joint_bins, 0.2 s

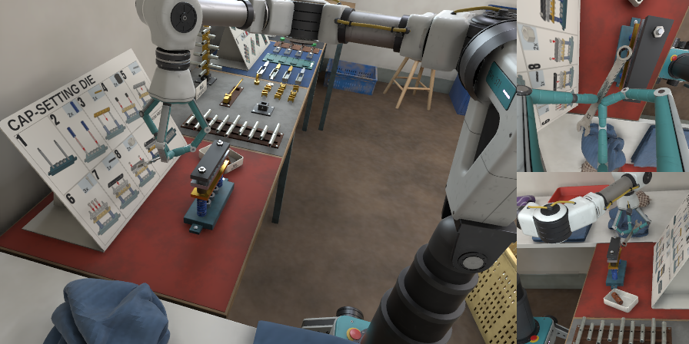R joints 88 21 -79 75 -93 91 75, 598 26 144, 0 14 -99, -93 37 5, 4, tips 0 -16 167, 4 1 166, -4 1 166. Torso joints 312. Base. Camera 313 575 597, 15 -79 -60, -96 -25 9

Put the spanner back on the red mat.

132 106 122 113 122 138 217 11 128 128 128 128 128 128 128 128 128 128 128 128 128
